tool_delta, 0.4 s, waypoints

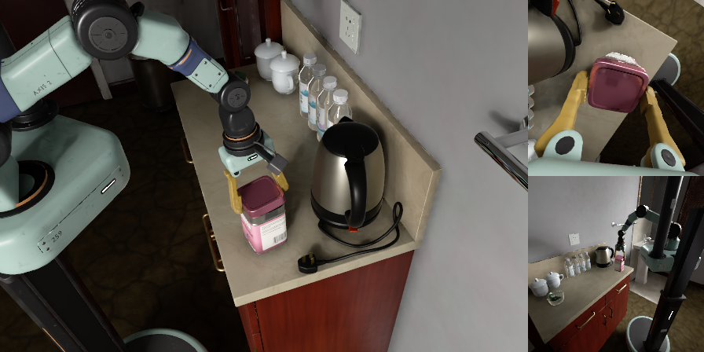R -57 596 564, 12 99 -4, -89 9 -46, 81. Camera 727, -6 70 71, 100 8 0

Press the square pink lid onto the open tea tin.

R501499507496496500490
